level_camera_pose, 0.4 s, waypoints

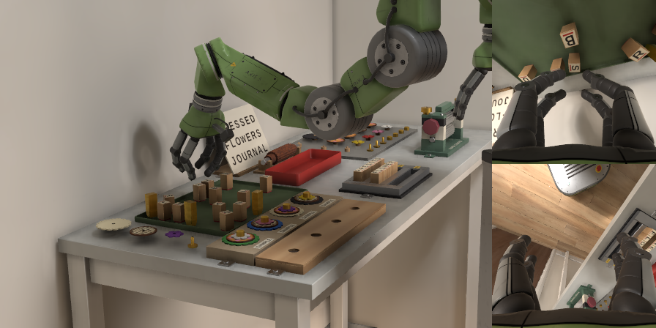R 515 321 1711, 0 100 0, -100 0 5, 126, tips 18 -74 147, 18 74 147, -18 74 147, -18 -74 147. L -121 424 1703, -21 94 26, -78 0 -63, 24, tips 18 20 146, 18 -20 146, -18 -21 147, -18 20 147. Base. Camera 497, -1 24 97, 100 3 0
R629580678500600500400500505126t500500500i500500500m500500500r500500500 L470606676479594526422500437024t500500500i500500500m500500500r500500500 B500500500

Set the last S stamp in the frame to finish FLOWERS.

L470610676479594526422500437024i500499500m500501500
